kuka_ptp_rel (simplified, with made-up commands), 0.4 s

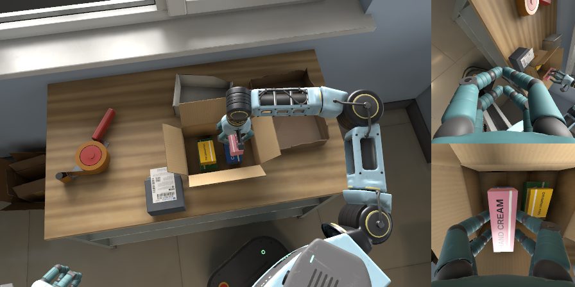R joints 106 46 -103 98 101 -87 -9, 491 -195 157, 0 -1 -100, 51 86 0, 34, tips 19 -25 131, 19 25 131, -19 25 131, -19 -25 131. L joints 143 92 -121 98 -60 91 -51, 431 391 269, 25 -52 -82, 36 -73 57, 0, tips 19 5 130, 19 -8 131, -19 -7 131, -19 6 130. Torso joints 605. Base. Camera 214 115 1156, 27 -23 -93, -64 -77 0

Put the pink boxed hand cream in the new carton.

R: PTP_REL {A1 -0.30, A2 0.10, A3 -0.02, A4 -0.05, A5 -0.25, A6 0.19, A7 -0.13}
R: GRIP(19.3)
